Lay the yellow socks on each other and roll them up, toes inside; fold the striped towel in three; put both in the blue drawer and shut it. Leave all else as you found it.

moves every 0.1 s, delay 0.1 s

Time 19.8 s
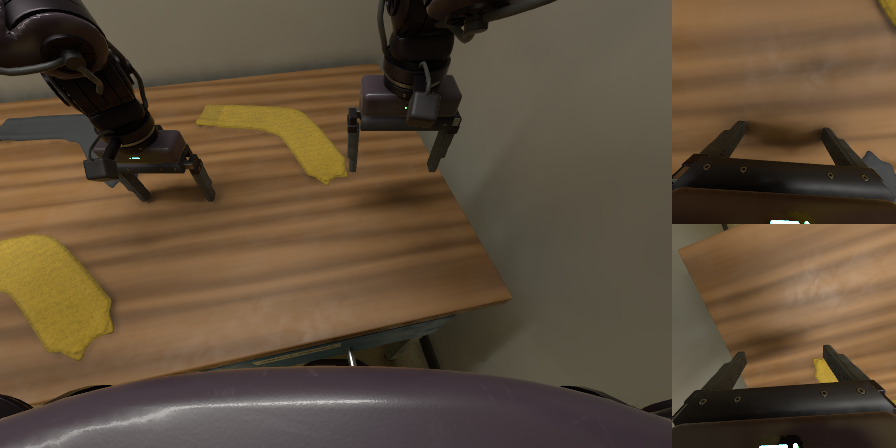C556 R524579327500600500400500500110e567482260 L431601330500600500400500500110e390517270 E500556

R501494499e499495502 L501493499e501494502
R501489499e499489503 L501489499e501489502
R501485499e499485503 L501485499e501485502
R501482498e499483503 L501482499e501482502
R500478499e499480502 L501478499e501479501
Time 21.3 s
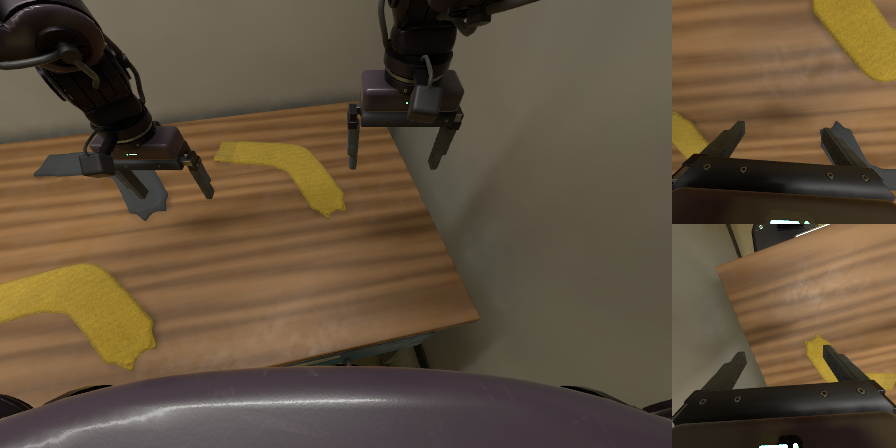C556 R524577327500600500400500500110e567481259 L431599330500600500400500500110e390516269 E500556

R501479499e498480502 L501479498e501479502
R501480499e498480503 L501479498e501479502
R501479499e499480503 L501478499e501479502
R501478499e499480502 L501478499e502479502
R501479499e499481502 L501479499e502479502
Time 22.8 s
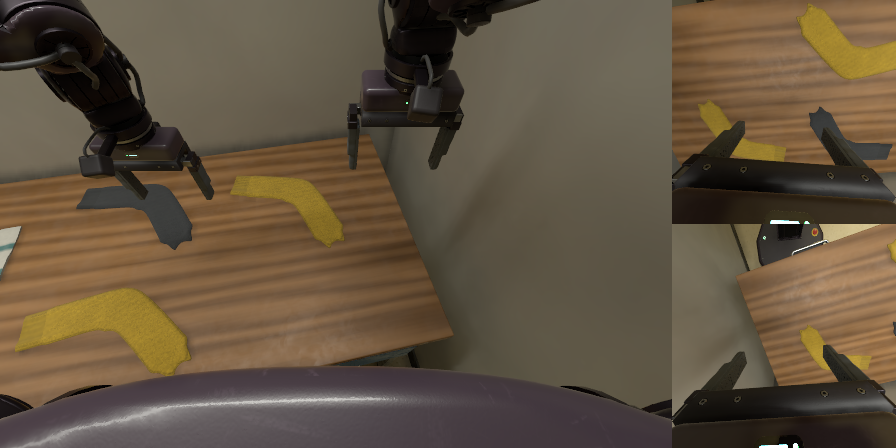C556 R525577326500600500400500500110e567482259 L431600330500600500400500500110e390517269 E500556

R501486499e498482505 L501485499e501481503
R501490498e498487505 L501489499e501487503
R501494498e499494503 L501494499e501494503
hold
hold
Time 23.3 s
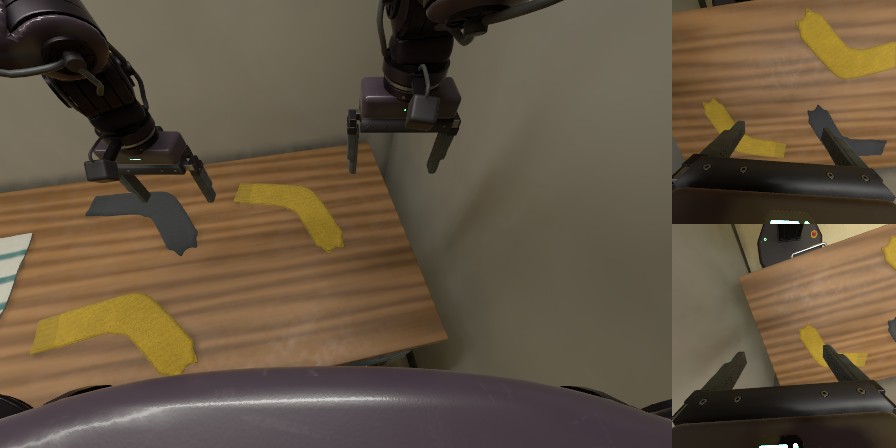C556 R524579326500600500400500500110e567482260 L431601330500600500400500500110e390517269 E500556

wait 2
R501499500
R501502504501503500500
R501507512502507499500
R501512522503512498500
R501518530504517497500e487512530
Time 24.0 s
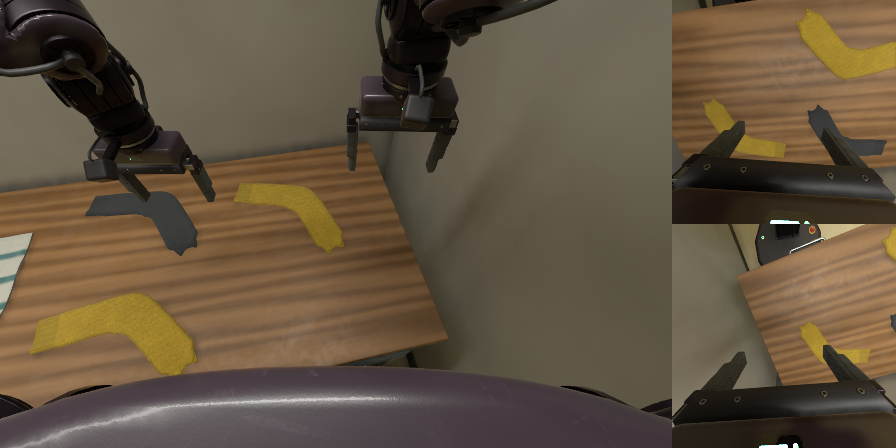C556 R524581329501600501400501505110e565482263 L431601330500600500400500500110e390517269 E500556

R502524536506520496500e486517535
R502529538507522496500e483522537
R502533538508524495500e480527538
R503536537510524495500e479531538
R502538533510523495500e480534535
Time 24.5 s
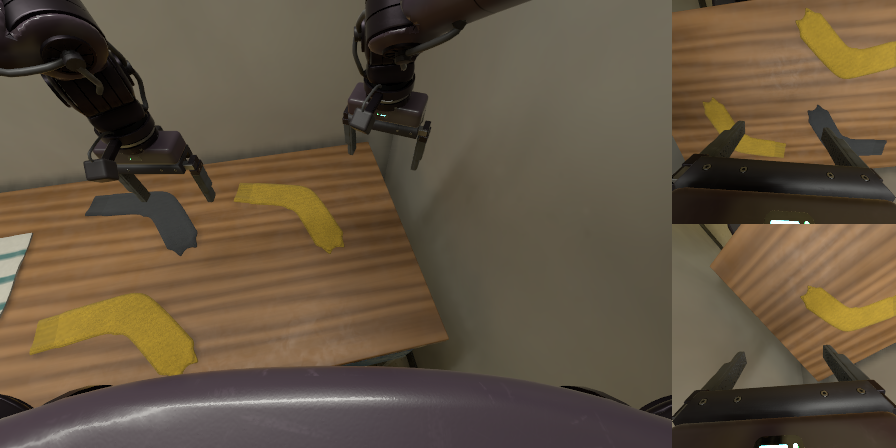C556 R525597351512599510412506548110e555496284 L431601329500600500400500500110e390517269 E500556

R502537528510522496500e480535532
R501534522509519496500e482534526
R501530516508516496500e484531521
R501524510507512497500e487525515
R501516506505508498500e491518510
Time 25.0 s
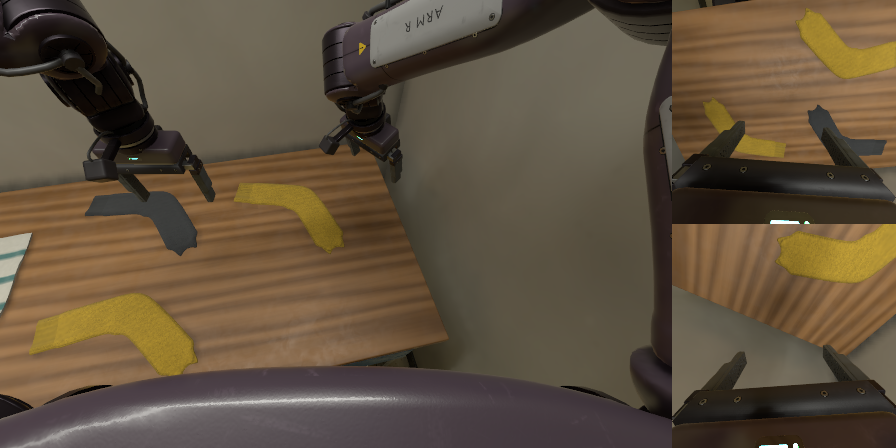C556 R525617364526595518436502577110e546512297 L431601329500600500400500500110e390517269 E500556

R501508502503504499500
hold
hold
hold
hold
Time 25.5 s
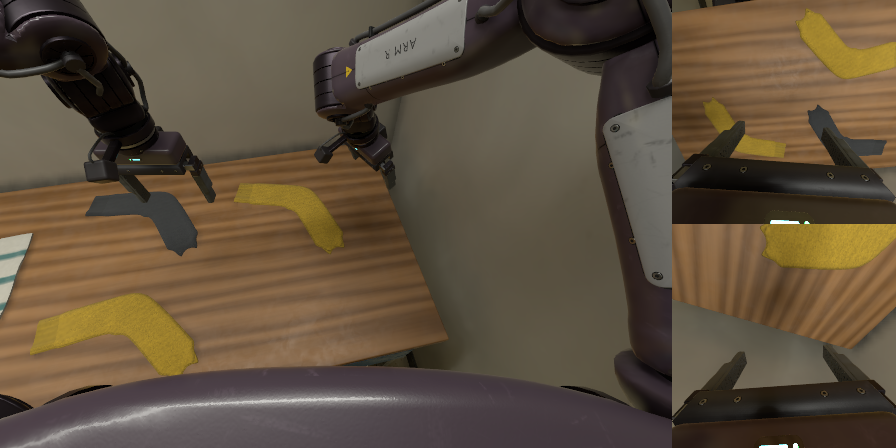C556 R525620366528594521440500580110e545514298 L431601329500600500400500500110e390517269 E500556

hold
hold
R502499498
hold
R502498498
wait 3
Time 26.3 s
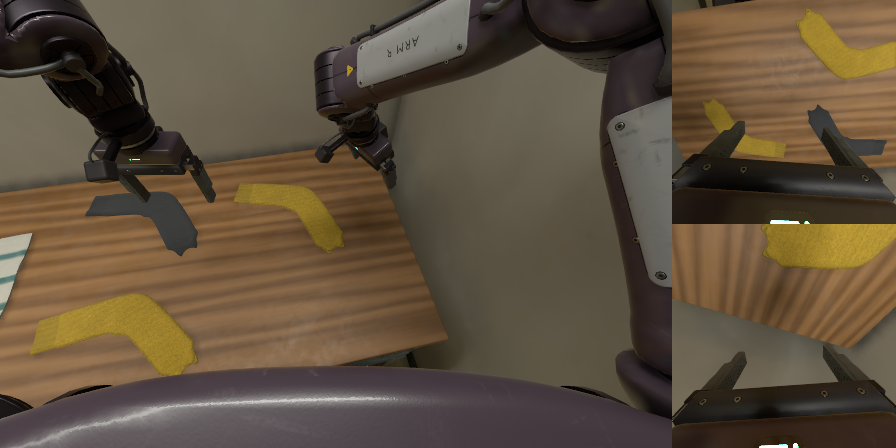C556 R526620366528594521440500580110e546514298 L431601329500600500400500500110e390517269 E500556

B498504497
B494514489
B489526480
B485537472
B483545466
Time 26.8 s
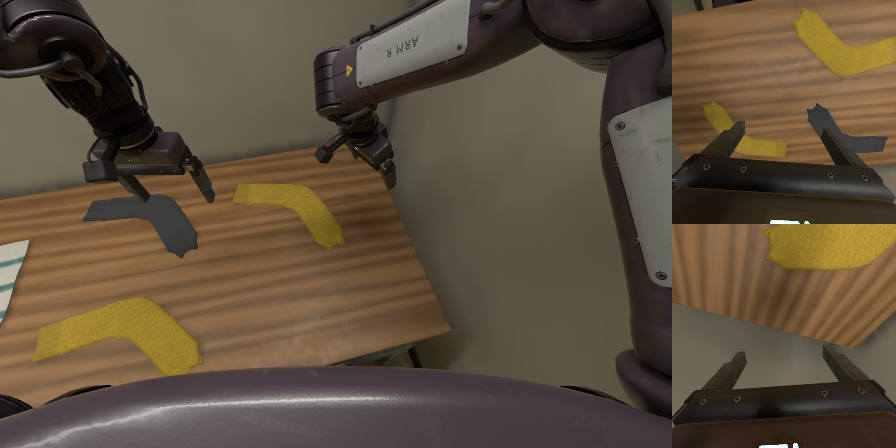C557 R525620365528594520440500580110e544514297 L430601329500600500400500500110e388517268 E500556

B481549463
B481549462
B482546464
B485540469
B488530477
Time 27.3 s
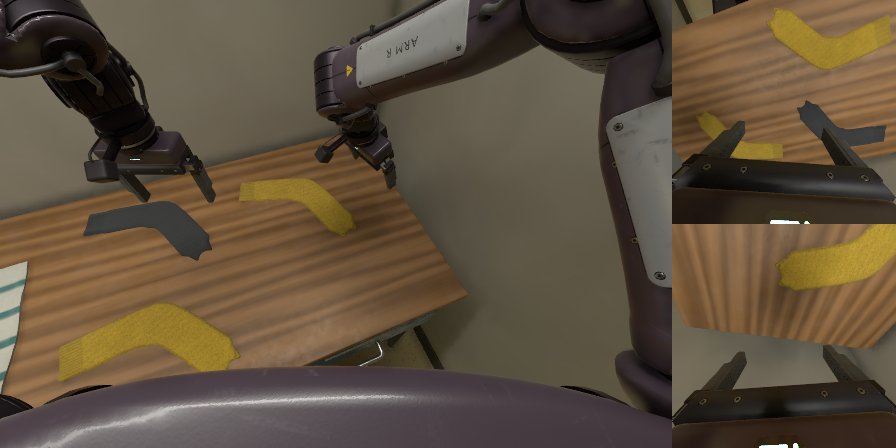C556 R526620366528594521440500580110e547514299 L431602330500600500400500500110e391517270 E500556

B493518485
R503500499 B497507494
hold
hold
hold
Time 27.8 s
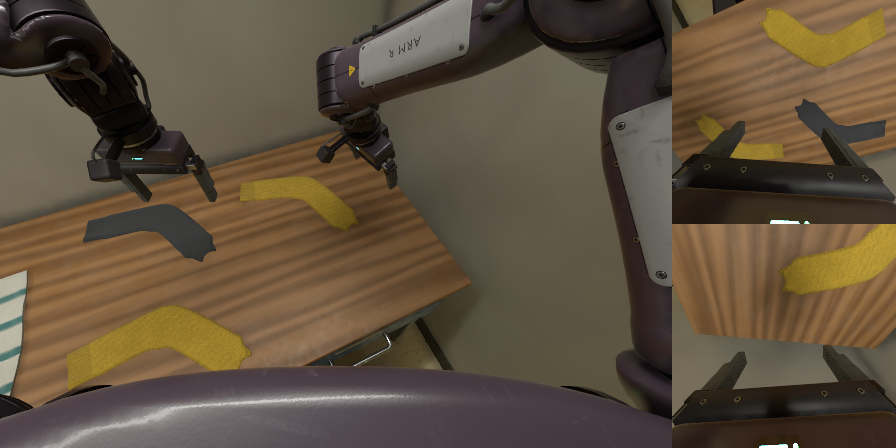C556 R526620366528594521440500580110e546514298 L432601330500600500400500500110e391516269 E500556

hold
hold
hold
hold
hold
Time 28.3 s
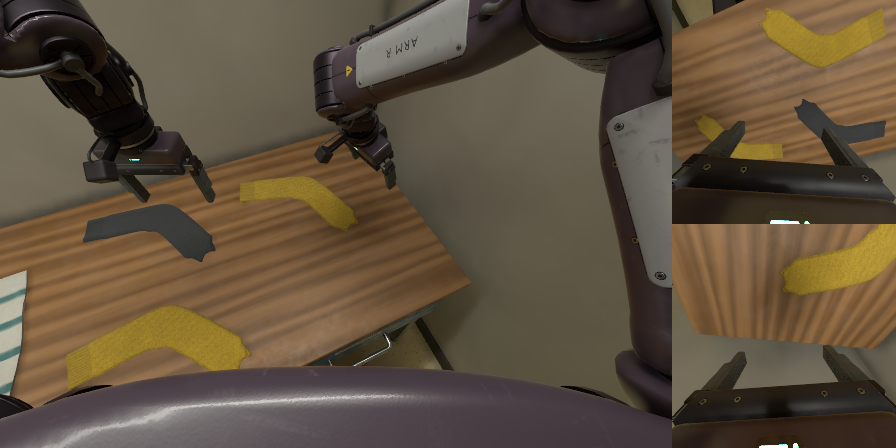C556 R526620366528594521440500580110e546514298 L431601329500600500400500500110e390517269 E500556

hold
R500500500504504503460e507504504 L502501503501498499460
R499502502508509506460e518508508 L503503508503496498460
R500505504513516510460e531515512 L507505515505492496460
R501506507518523514500e540521514 L510507521507489495500
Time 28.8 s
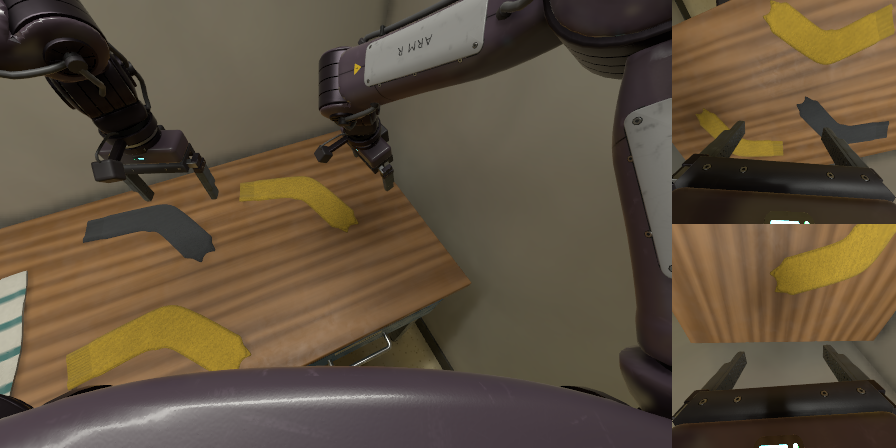C556 R525621367525593526448490585110e550515300 L432603332503600503400503495110e390517269 E500556

R502506509521526517500e543529514 L511509525508488494460e496516509
R502506510522527518460e538531511 L511509527508487493460e494524510
R501507509521528520460e529526506 L510510527508487493460e495523509
R499506508519527522467 L510509527509487493472e497520508
R499506508518527524500 L510508527509486493500e498518508
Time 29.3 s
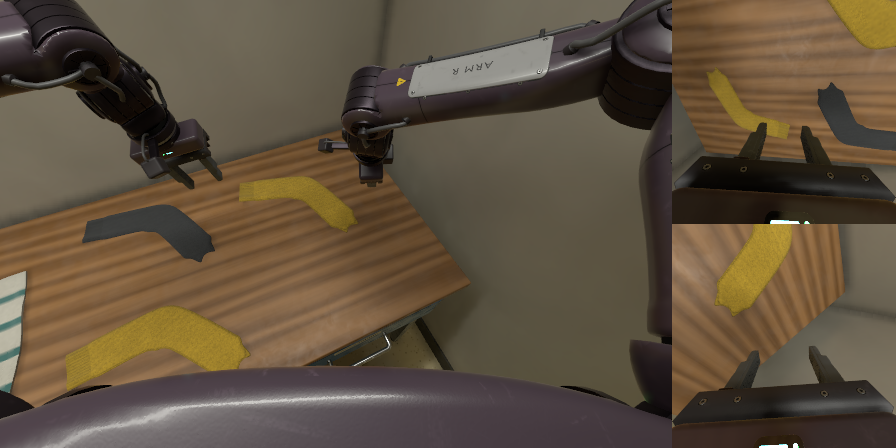C556 R525625372513583554512445583057e573529305 L438609349513597521406519471035e387528273 E500556

R500507508518527525500 L510509527509486492500e500516509
R500507507516526527500 L511510527508486491500
R500507506514525528500 L510510526506485491500
R500506505512522526500 L509510523505485491500
R500506504510520524500 L508509521505486491500e500522507
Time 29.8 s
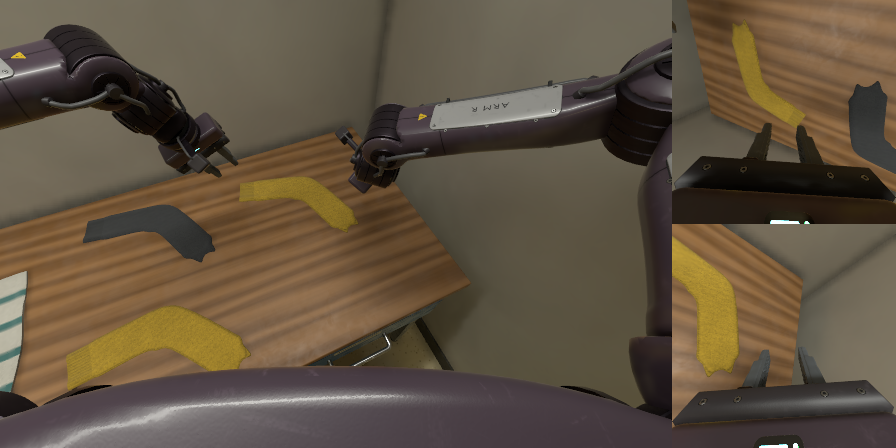C556 R524629376506571570569446548040e581539306 L442614363519591536420536452035e387535277 E500556

R499505503508519524500 L508508520505487491500e497540506
R498505502507518525500 L507508519504487491500e499550507
R498504503507518525500 L506509519504487491500e503552505
R499506502506520526500 L507509520503487491500e507551505
R498506501505521528500 L506510519503485490500e512552504
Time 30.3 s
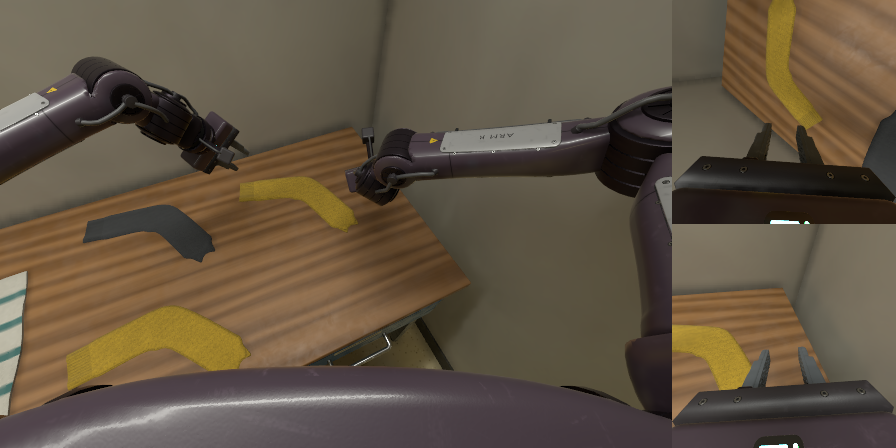C556 R523633379502561579599488506040e588552304 L446620376524584549445553436035e387561280 E500556

R498507500504521530500 L506510518502484489500e516554502
R497505501504522532500 L505510517501482488500e521554500
R497507499502524533500 L504512515500481487500e526553499
R496507499501525535500 L502512514499480486500e529548498
R495506498500526536500 L501511514499480486500e531542498
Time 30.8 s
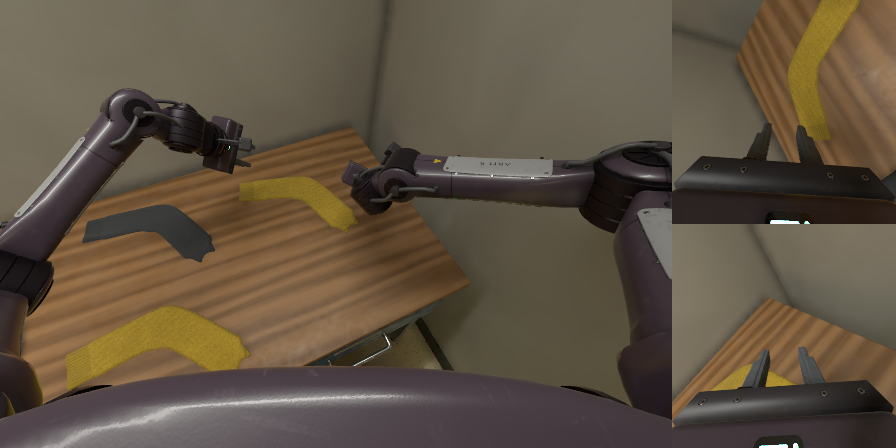C556 R521637379502558581580547464040e592567301 L448627385524578558484562423035e399589279 E500556

R496507497499527535500 L501512514499479486500e533537497
R495507496498528535500 L501512512499479486500e534533496
R494507495497530535500 L500512509498478487500e535530496
R494507494496532534500 L498511506496477487500e536527495
R493507494495533534500 L496511503495476486500e536523495
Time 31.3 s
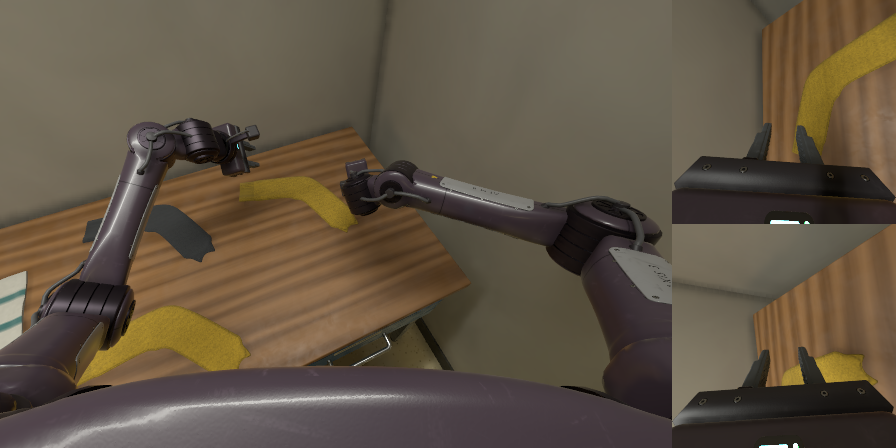C556 R517641378506565576505576435040e590587294 L447634392520575563533555423035e417608276 E500556

R493507493495534533500 L495512501495476486500e534519494
R493507492495536532500 L495512501495476487500e531515494
R493506492495539530500 L495511501496476487500e528512495
R492507491495541528500 L495511500496475487500e525510494
R492507490495543526500 L493511498496475488500e521507494
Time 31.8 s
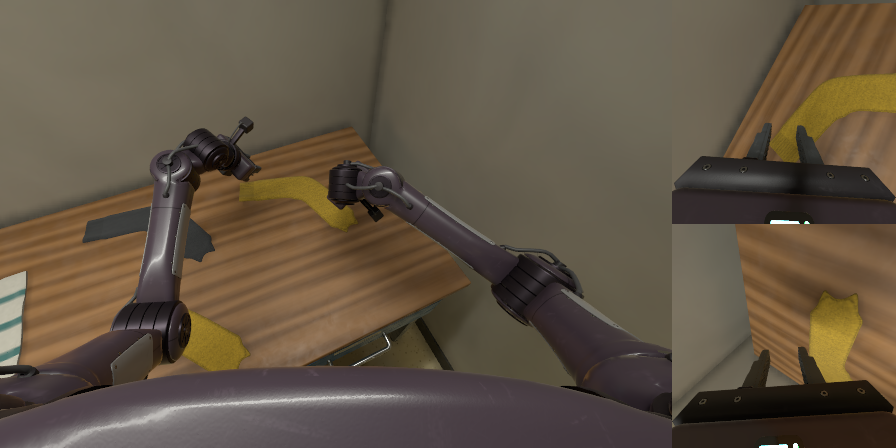C556 R513645374514578561422547458040e574607284 L444642392511578562577533445035e434616272 E500556

R492507490495544525500 L492509496497474489500e518506493
R491507490496545522500 L492510495497473489500e516505494
R491506489497546519500 L492510495497473489500e514503497
R492506489497546516500 L492510495497474490500e513501499
R492506490497545513500 L492509495497475490500e512500502
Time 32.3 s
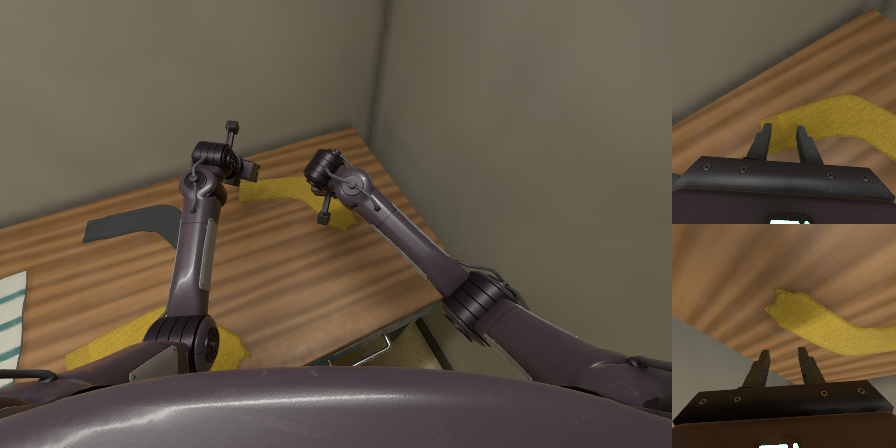C556 R508650369524590537408509538040e556611282 L439649390498581558599510489035e444619268 E500556

R493504491498539511500 L494508495498479492500e511498504
R495503493499527508500 L496504497499485495500e509497505
R497501495499515504500 L499501497499491497500e506497505
R500500497500506502500 L500499498
hold
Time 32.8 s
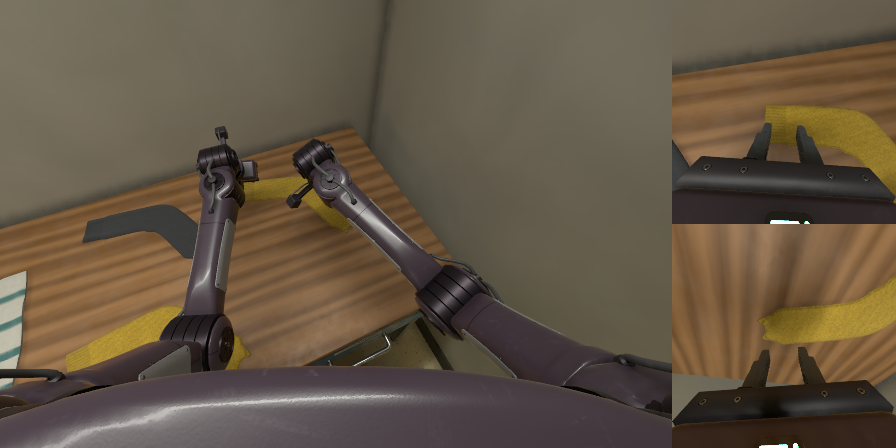C556 R505652366526594523433500575040e549609283 L436652388493584554599500513035e449619269 E500556

hold
hold
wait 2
L501498498
hold
hold
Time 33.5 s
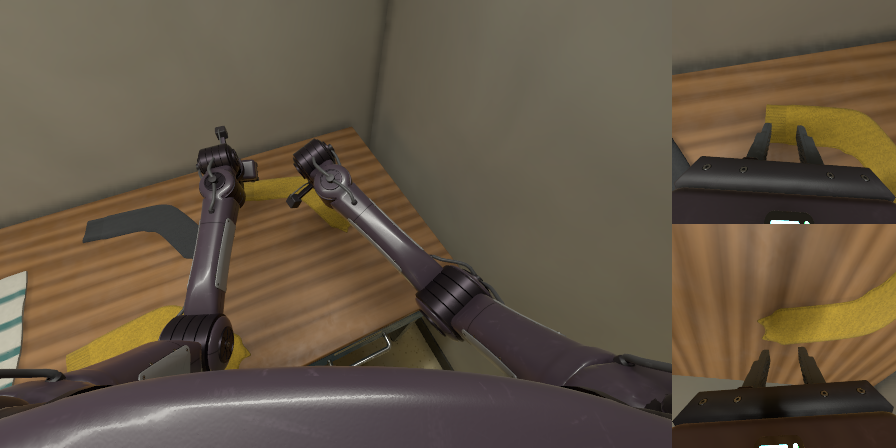C556 R505652366525594523433500574040e549609283 L437652388493584554599500513035e449619269 E500556

hold
R501503500 L500503500
R501509501 L500508502e506497505
R500517502 L499516504e510496507
R501523502 L498522506e511495509
R502526503 L498525506e510494510
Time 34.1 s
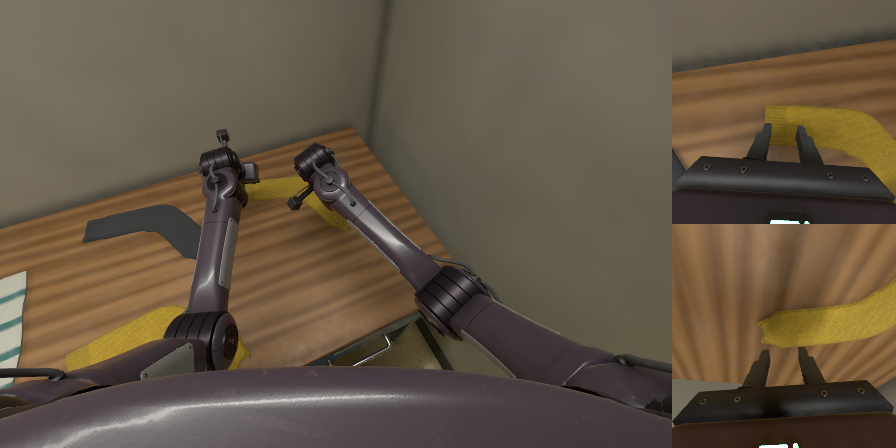C556 R505656367525594523433500574040e548609283 L436656390493584554599500513035e451619270 E500556

R502526503500500499500 L498524506e509492511
R502521503 L498520506e508491512
R502515502 L499514506e506491512
R503509501 L500508504e505493510
R503505500 L500503501e503494507
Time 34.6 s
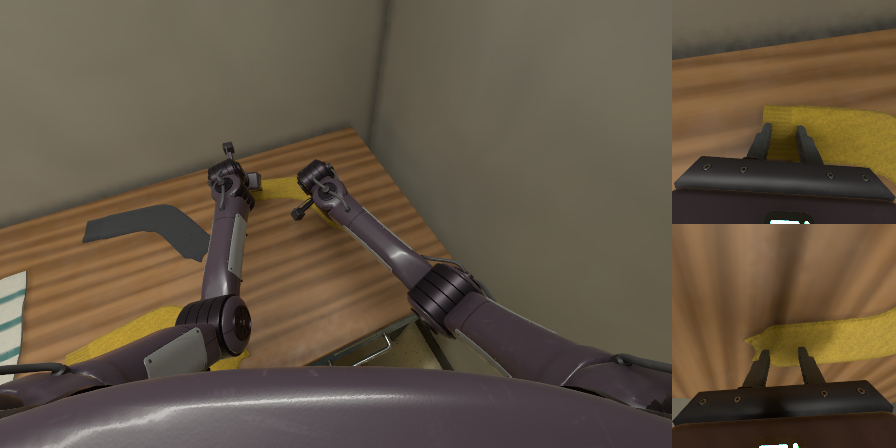C556 R506670369527594523433501574040e545608283 L435669394493584554599500513035e456615276 E500556

L501501499
hold
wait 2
R502501499 L500502499
hold
R502502499
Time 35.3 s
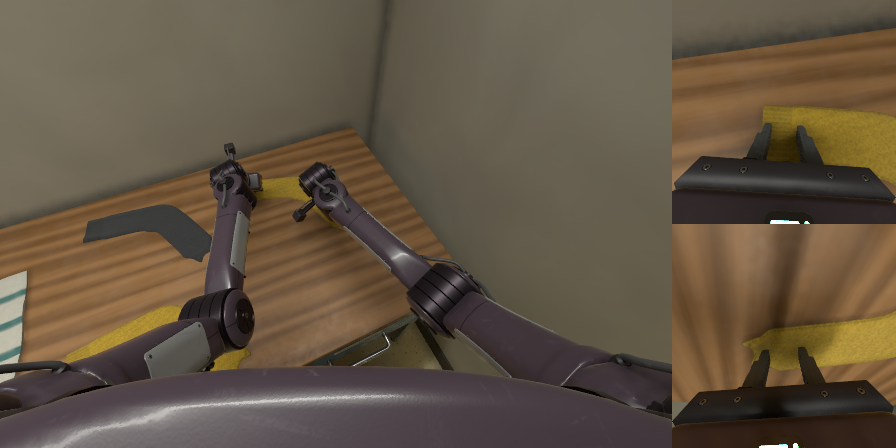C556 R506670369526594524433500574040e545608284 L434670395493583555599500513035e457614277 E500556

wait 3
R502503499 L501503500
hold
R502502499 L500502499
R502502499500500500490 L500502499500500500490
R502502499500500500490 L500503499500499500490
R502503499500500500490 L501503498500499500490
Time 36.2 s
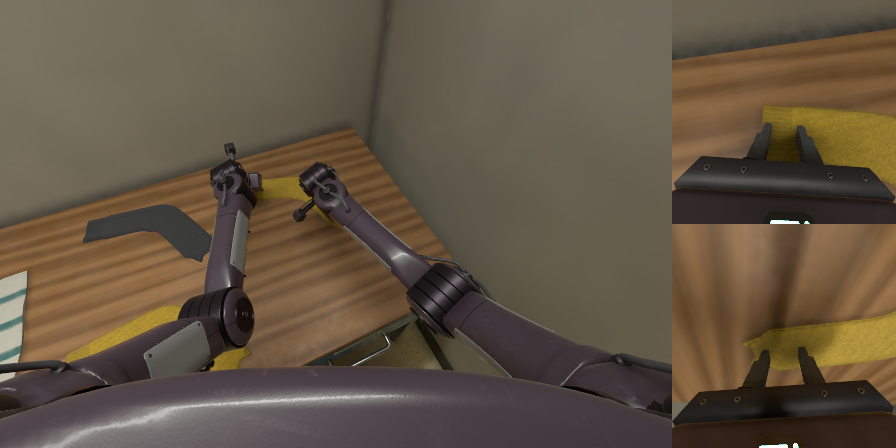C556 R506670370526594524433500574040e545608284 L434670395492583555599500513035e457614277 E500556

R502502499499500500490
R502502499499500500490 L500503498499500500490
R501502499500500500490 L500503498499501500490
R502502499500501500490 L501503499499500500490
R502502499500501500490
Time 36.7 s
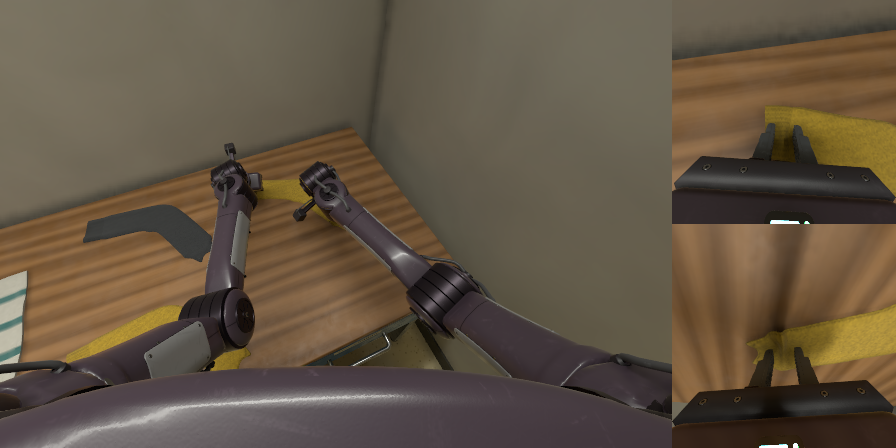C556 R506670370526594523433500574020e545608284 L434670395492583555599500513025e457614277 E500556

R502503499500500500490 L500503498499500500490
R502503499500500499490 L500503498499500500492
R502502499500500499490 L500504498499500500494
R502503499500500500493
R502503499500500500495
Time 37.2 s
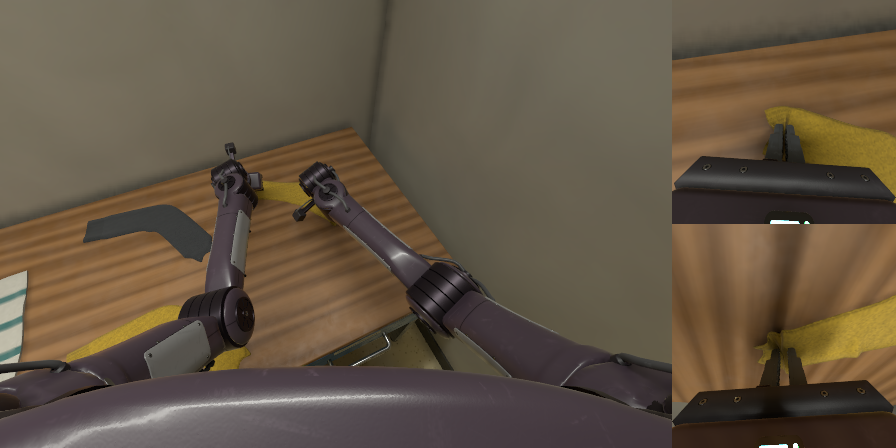C556 R506670370526594524433500574011e545608284 L435670395492583555599500514004e457614278 E500556

R502502498499500500495 L500504499
R502503499499500500495
hold
hold
hold
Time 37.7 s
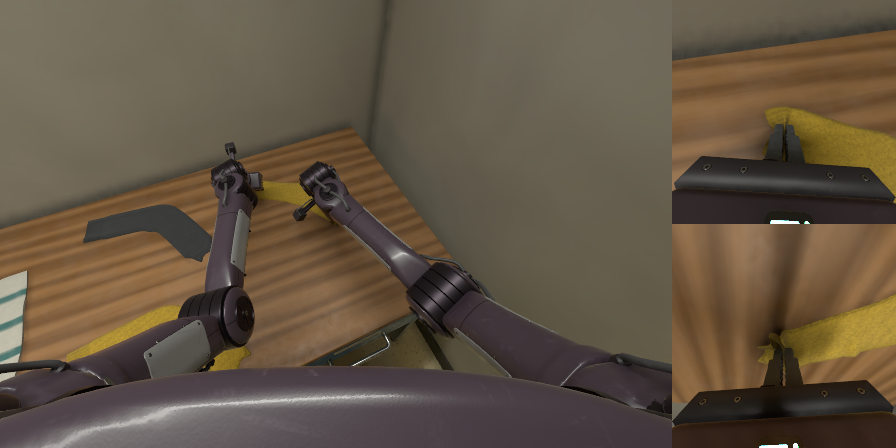C556 R506670370526594523433500574004e545608284 L434670396492583555599500514004e457614278 E500556

hold
L500505498
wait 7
L500504498
hold
L500505499
hold
L500504498
hold
L500505498
hold
hold
hold
R502504499
hold
R502503498
hold
hold
hold
R502504499
hold
hold
R502503498
hold
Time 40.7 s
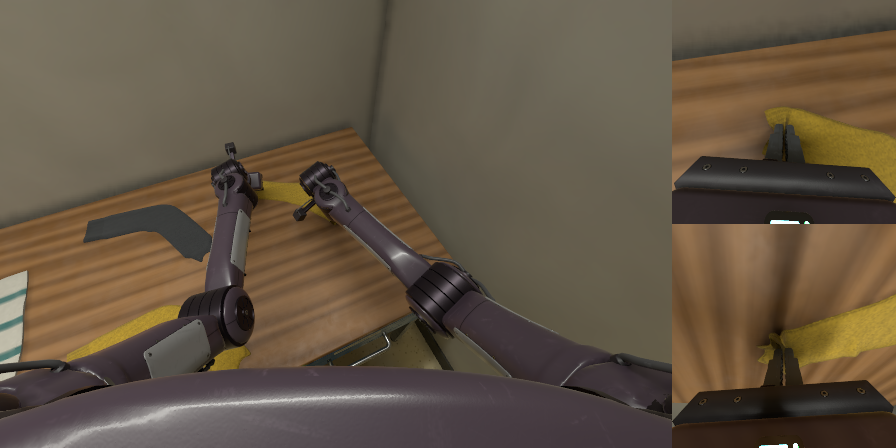C556 R506670370526594523433500574004e545608284 L434670396492583555599500514004e457613278 E500556

hold
hold
R502504499
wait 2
R502499501 L501500500
R502493503 L503494502
R501482508 L506483505
R500472510 L508472507
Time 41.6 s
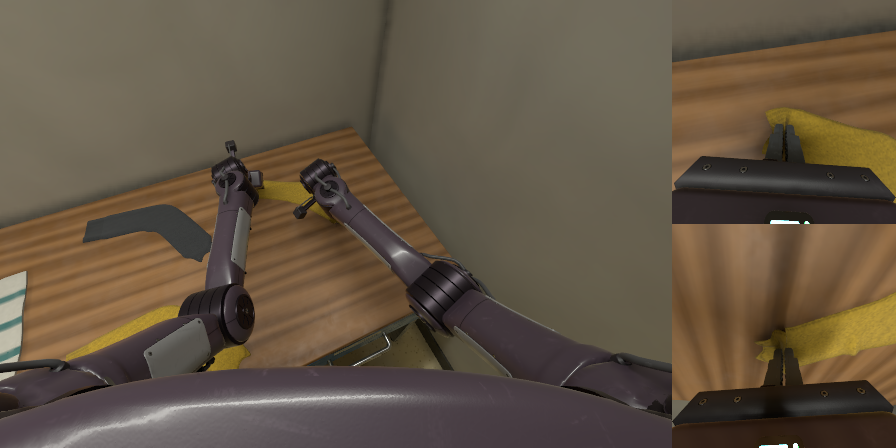C557 R507667371526594523433501574004e545606284 L436667396492584554599500514004e457613278 E500556

R502467511 L511466508
R506466512499500501500 L513466508499500499500
R510466512497499503500 L515467508497499499500
R514467513496499504500 L517467509495499500500
R519469513496499505500 L520469509494499499500
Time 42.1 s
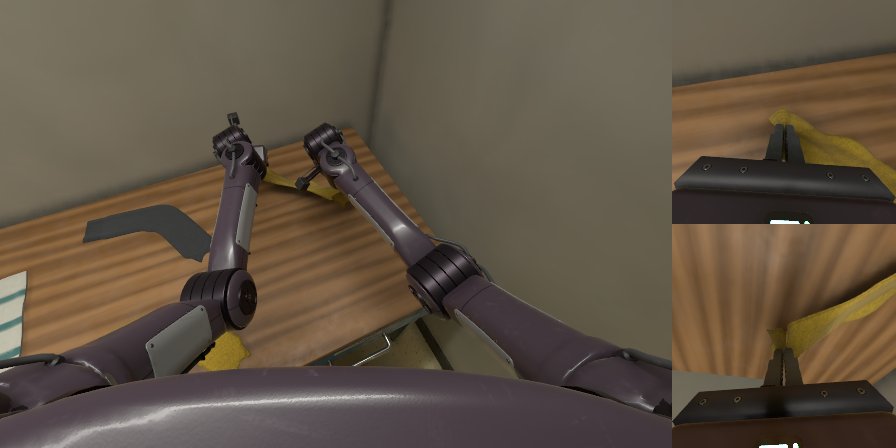C556 R511649379522596520432501574004e545601290 L443649402493586551599500515004e458606286 E500556

R522471514495499506500 L522471509493499499500
R523477514494498506500 L524476509493499499500
R521482514495498505500 L524481508493498499500
R517489510496499504500 L519488506494498499500
R512493506497499503500 L512493503496499499500
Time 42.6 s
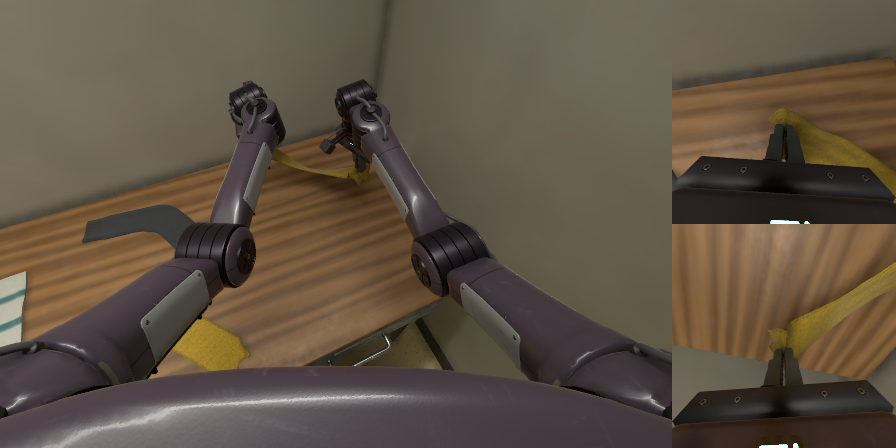C557 R521638387512599511430501572004e545594295 L455638407493592539598500518004e459591297 E500556

R506497502 L506497500
hold
L499498498500500500500
hold
hold
